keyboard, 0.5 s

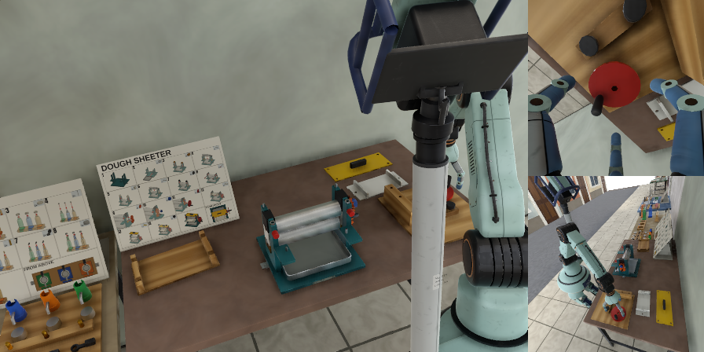R 511 872 1175, 4 99 12, -69 -6 72, 121, tips 0 -71 146, 54 31 146, -63 36 147. Base. Camera 978, -5 57 82, 100 10 0

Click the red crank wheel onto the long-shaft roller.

> a1 f42 w4 e1
